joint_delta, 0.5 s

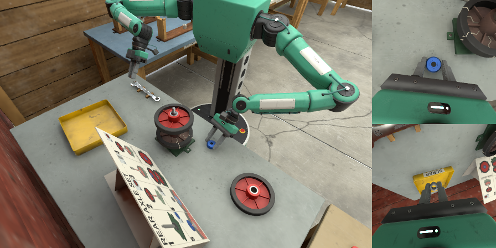R joints 83 62 -85 132 -129 73 -93, 550 -228 164, 62 10 -78, 12 97 23, 18. L joints 60 63 -82 123 -143 55 55, 571 250 24, 61 -19 -77, -30 -95 0, 41. Torso joints 584. Base. Camera 1113 488 764, -56 -39 -73, -59 81 2

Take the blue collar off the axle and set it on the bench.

R500500500499500500500482 L492497499495492494501523 B500500500
